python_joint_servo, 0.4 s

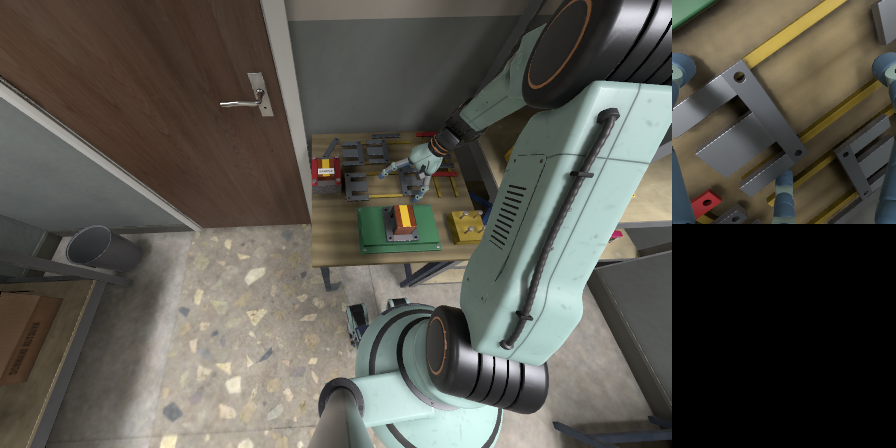R joints 20 32 106 35 46 -72, 447 -75 879, 3 38 -93, 90 39 19, 139, tips 0 -78 146, 67 39 147, -67 39 147. Torso joints 265. Base. Camera 33 202 1492, 42 -6 -91, -13 -99 0
arm.servo_j([0.352, 0.552, 1.844, 0.604, 0.810, -1.261])
arm.gripper.move(0.139)
arm.move_thumb(0.000, -0.078, 0.146)
arm.move_index(0.067, 0.039, 0.147)
arm.move_middle(-0.067, 0.039, 0.147)
torso.move(0.265)
base.move(0.000, 0.000, 0.000)

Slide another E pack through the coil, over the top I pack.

arm.servo_j([0.352, 0.553, 1.842, 0.603, 0.811, -1.259])
arm.gripper.move(0.130)
arm.move_thumb(0.000, -0.069, 0.146)
arm.move_index(0.059, 0.034, 0.147)
arm.move_middle(-0.067, 0.039, 0.146)
